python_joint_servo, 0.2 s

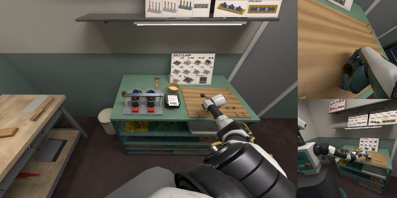R joints 7 51 47 24 -43 54, 311 -766 10, 0 0 -100, 34 -94 0, 14, tips 17 25 107, 17 66 107, 7 44 67, -10 40 59, -21 40 54. Torso joints 455. Base. Head -30 45. Camera 61 -48 710, 61 -35 -71, -50 -87 0
arm.servo_j([0.124, 0.896, 0.818, 0.424, -0.754, 0.935])
arm.gripper.move(0.014)
arm.move_thumb(0.017, 0.025, 0.107)
arm.move_index(0.017, 0.066, 0.107)
arm.move_middle(0.007, 0.044, 0.067)
arm.move_ring(-0.010, 0.040, 0.059)
arm.move_little(-0.021, 0.040, 0.054)
torso.move(0.455)
base.move(0.000, 0.000, 0.000)
head.move(-0.524, 0.785)

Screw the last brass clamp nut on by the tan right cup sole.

arm.servo_j([0.025, 0.960, 0.967, 0.479, -0.813, 0.987])
arm.gripper.move(0.000)
arm.move_thumb(0.017, 0.032, 0.104)
arm.move_index(0.019, 0.057, 0.104)
arm.move_middle(0.007, 0.044, 0.066)
arm.move_ring(-0.010, 0.042, 0.057)
arm.move_little(-0.021, 0.040, 0.053)
head.move(-0.522, 0.784)
